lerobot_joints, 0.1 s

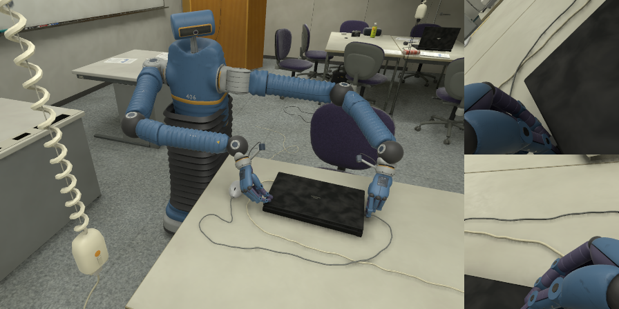R joints 88 -15 -90 77 41 -60 130, 632 564 790, -9 74 -67, 96 -11 -25, 0, tips 15 32 144, 18 49 140, 1 36 83, -9 32 71. L joints 111 98 -107 79 111 -51 -32, 547 930 762, 2 -6 -100, -100 9 -2, 0, tips 13 -40 144, 13 -65 142, 6 -39 69, -9 -36 58. Torso joints 220. Camera 1554 717 1525, -82 -27 -51, -32 95 1
{"right_j1.pos": 88.2, "right_j2.pos": -14.9, "right_j3.pos": -89.8, "right_j4.pos": 77.0, "right_j5.pos": 41.1, "right_j6.pos": -59.7, "right_j7.pos": 130.2, "right_grip.pos": 0, "right_thumb_x.pos": 15.3, "right_thumb_y.pos": 31.7, "right_thumb_z.pos": 143.9, "right_index_x.pos": 17.6, "right_index_y.pos": 49.0, "right_index_z.pos": 140.5, "right_middle_x.pos": 1.4, "right_middle_y.pos": 35.8, "right_middle_z.pos": 82.7, "right_ring_x.pos": -8.9, "right_ring_y.pos": 31.8, "right_ring_z.pos": 71.1, "left_j1.pos": 110.9, "left_j2.pos": 98.5, "left_j3.pos": -107.1, "left_j4.pos": 79.0, "left_j5.pos": 111.4, "left_j6.pos": -51.0, "left_j7.pos": -32.2, "left_grip.pos": 0, "left_thumb_x.pos": 13.1, "left_thumb_y.pos": -40.3, "left_thumb_z.pos": 143.7, "left_index_x.pos": 12.6, "left_index_y.pos": -65.0, "left_index_z.pos": 141.6, "left_middle_x.pos": 5.8, "left_middle_y.pos": -38.5, "left_middle_z.pos": 68.9, "left_ring_x.pos": -8.8, "left_ring_y.pos": -35.6, "left_ring_z.pos": 58.1, "t1.pos": 219.6}

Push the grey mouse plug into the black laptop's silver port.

{"right_j1.pos": 88.0, "right_j2.pos": -15.1, "right_j3.pos": -90.0, "right_j4.pos": 76.5, "right_j5.pos": 41.1, "right_j6.pos": -59.6, "right_j7.pos": 130.1, "right_grip.pos": 8, "right_thumb_x.pos": 14.8, "right_thumb_y.pos": 31.1, "right_thumb_z.pos": 143.7, "right_index_x.pos": 10.5, "right_index_y.pos": 76.2, "right_index_z.pos": 146.3, "right_middle_x.pos": -1.1, "right_middle_y.pos": 34.4, "right_middle_z.pos": 81.1, "right_ring_x.pos": -8.7, "right_ring_y.pos": 31.7, "right_ring_z.pos": 71.0, "left_j1.pos": 110.7, "left_j2.pos": 98.7, "left_j3.pos": -107.0, "left_j4.pos": 80.0, "left_j5.pos": 111.2, "left_j6.pos": -51.1, "left_j7.pos": -31.8, "left_grip.pos": 0, "left_thumb_x.pos": 19.9, "left_thumb_y.pos": -83.8, "left_thumb_z.pos": 130.2, "left_index_x.pos": 26.2, "left_index_y.pos": -1.8, "left_index_z.pos": 102.1, "left_middle_x.pos": 6.6, "left_middle_y.pos": -38.1, "left_middle_z.pos": 67.7, "left_ring_x.pos": -8.8, "left_ring_y.pos": -35.6, "left_ring_z.pos": 58.1, "t1.pos": 219.0}
